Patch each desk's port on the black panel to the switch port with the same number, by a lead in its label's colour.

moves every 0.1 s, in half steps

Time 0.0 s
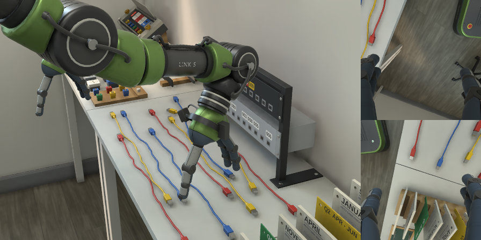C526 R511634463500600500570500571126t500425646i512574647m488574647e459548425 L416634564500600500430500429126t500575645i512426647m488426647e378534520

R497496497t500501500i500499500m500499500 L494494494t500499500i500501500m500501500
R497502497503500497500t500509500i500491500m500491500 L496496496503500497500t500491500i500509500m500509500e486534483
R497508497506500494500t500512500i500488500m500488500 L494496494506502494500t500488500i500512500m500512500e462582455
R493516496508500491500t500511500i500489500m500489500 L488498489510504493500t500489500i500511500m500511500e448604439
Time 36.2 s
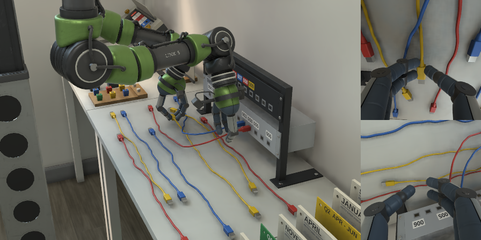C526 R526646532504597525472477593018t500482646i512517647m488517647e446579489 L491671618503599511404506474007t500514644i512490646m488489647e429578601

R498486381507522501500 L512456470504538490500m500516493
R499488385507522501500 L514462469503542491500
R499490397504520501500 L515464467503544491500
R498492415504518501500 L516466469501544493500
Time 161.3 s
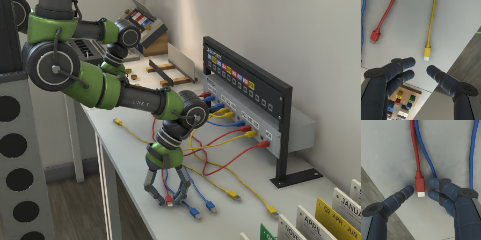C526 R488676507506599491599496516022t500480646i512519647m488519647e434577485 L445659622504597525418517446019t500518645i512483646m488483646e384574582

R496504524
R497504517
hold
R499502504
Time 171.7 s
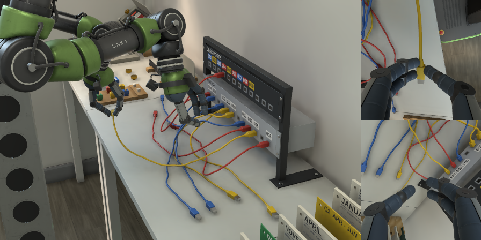C526 R507628523542587527531459586018t500482646i512517647m488517647e422570468 L445652588525597503403525500007t500513644i512490646m488488647e371567615

R493540421495540509500 L535448475494536475500
R493548432496540510500 L539446479495536476500
R492554442496538513500 L542444482498538476500
R492560451495538514500 L542446482501538479500
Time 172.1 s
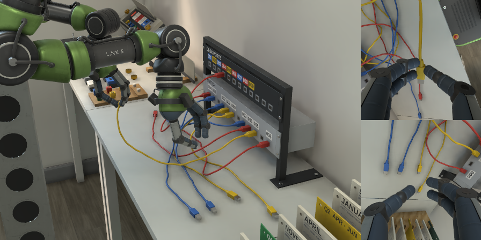C526 R506636508542590512556464574018t500482646i512517647m488517647e417570475 L453642583541591491412542522007t500513644i512490646m488488647e370565620

R492564456496536516500 L545448485505538480500
R494570463495536517500 L546452486508538483500
R494572466495536517500 L548458491511540486500
R495572470495534517500 L551462493514540488500
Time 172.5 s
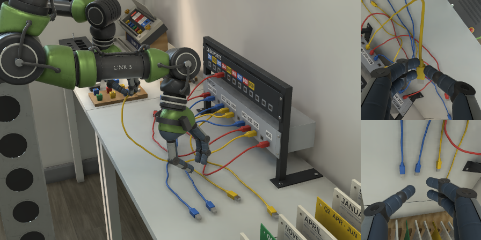C526 R504649500534594501575473560018t500482646i512517647m488517647e420572482 L461633581548586484425549544007t500513644i512490646m488488647e372566621

R494562475495530517500 L554468496515540490500
R494550480493524516500 L555472498517540491500
R497530489496514510500 L558478500518538493500
L561482503520538494500
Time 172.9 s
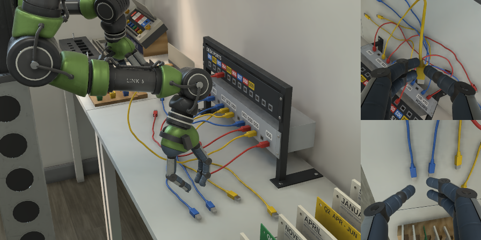C526 R503659496525597493586482549018t500482646i512517647m488517647e426575487 L471627580548586481442547566007t500513644i512490646m488488647e377570617

L567488506521538495500
L571494507521538498500
L578496511523538502500
L584500514521536507500
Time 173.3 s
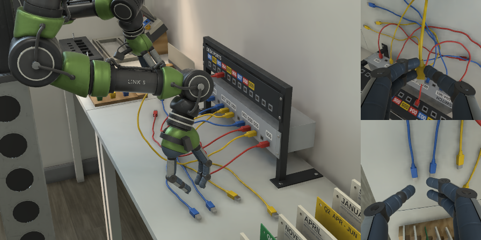C526 R503659496524597493586482548018t500482646i512517647m488517647e426575487 L482626582545587480458540582007t500513644i512490646m488488647e386575610

L591500515521534512500
L597502518519532518500
L599502521516526521500
L599504524512516525500
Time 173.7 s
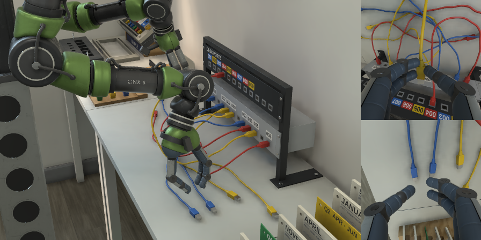C526 R503659496524597493586482548018t500482646i512517647m488517647e426575487 L498626585533593483474526593007t500513644i512490646m488488647e405580601

L594508527509506525500
L585510527505498524500
L574510524503492523500
L561508523502490521500
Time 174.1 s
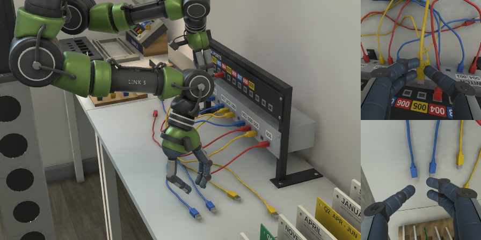C526 R504659496524597493586482548018t500482646i512517647m488517647e426575487 L516629590516598486473518595007t500513644i512490646m488488647e428580596

L538504515502492513500
hold
hold
hold
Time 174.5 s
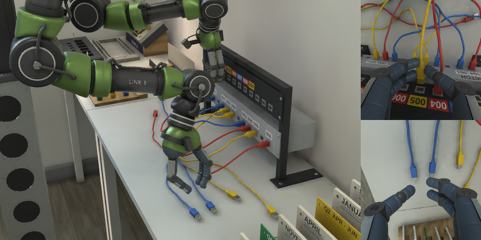C526 R504659496524597493586482548018t500482646i512517647m488517647e426575487 L522629592511599487469515594007t500513644i512490646m488488647e436579595

hold
hold
hold
L497498500
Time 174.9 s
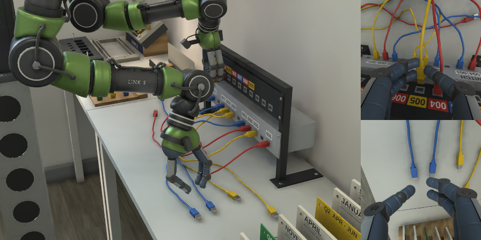C526 R503659496524597493586482548018t500482646i512517647m488517647e426575487 L521629592511599487469515594007t500513644i512490646m488488647e436579595

hold
hold
hold
R497520500500502508500t500498500i500502500m500502500 L506498503500504500500
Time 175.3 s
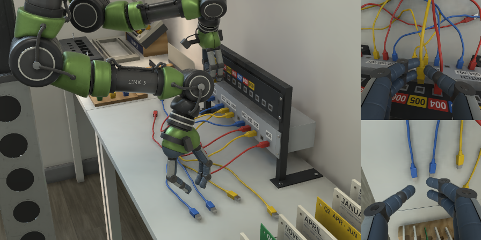C526 R503659496524597493586482548018t500482646i512517647m488517647e426575487 L521629592511599488469515594007t500513644i512490646m488488647e435579595

R497540500500502514500 L514500505500508500500
R497558500500502520500 L520500508
R497564500500500523500 L521500510
R499558501502500518500 L519498510
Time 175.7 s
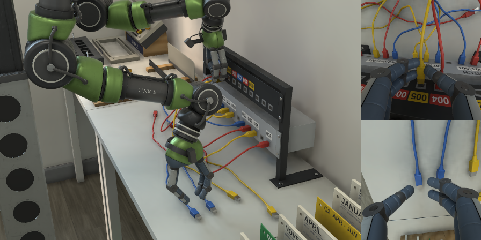C526 R503668496513599492588492547022t500480646i512519647m488519647e434578490 L524629593510599487472515595007t500513644i512490646m488488647e438578595

R499546501500500511500 L516498507
R496534501 L516498507500502497500
R494524500 L517498508
R497514500 L521498510
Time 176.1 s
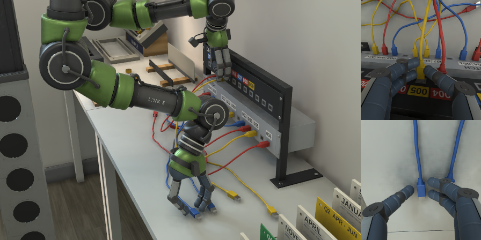C526 R502676496508599493588496547022t500480646i512519647m488519647e439579491 L527629594510599487473515595007t500512644i512490646m488488647e441577595

L523498511
L521500510
R501502501t500499500 L516500507
hold
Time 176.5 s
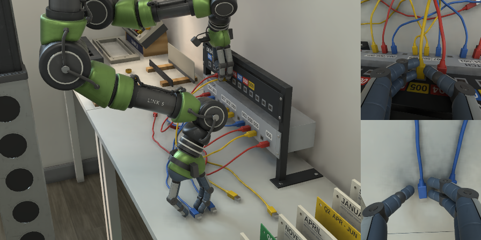C526 R502676496508599493588496547021t500481645i512519647m488519647e440579491 L529629595510599487474515595007t500512644i512490646m488488647e443577595

hold
L507500504
L501500501
Rt500499501 L496500499
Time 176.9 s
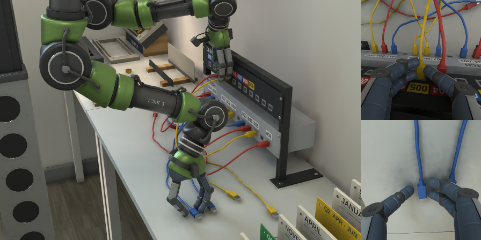C526 R502676496508599493588496547022t500480645i512519647m488519647e440579491 L528629595511599487474515595007t500512644i512490646m488488647e442577595

L491500497
L491500497
hold
hold
R499504499501500499500t500505500i500496500m500495500 Lm500516493
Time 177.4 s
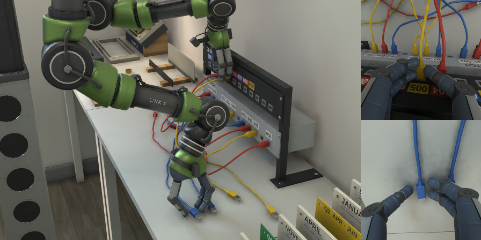C526 R503676496508599492588497547023t500479646i512519647m488519647e440579491 L528629595511599487473515595007t500512644i512490646m488488647e441577595

R500504497t500506500i500495500 L496500499t500489495i500509496m500511495
Ri500495500m500494500 Lt500498499i500500499m500502498
R500504500t500506500i500495500m500494500 L496496499t500505501i500494500m500496499
Rt500506500i500495500m500494500 L486480497500502494500t500506501i500493500m500496499
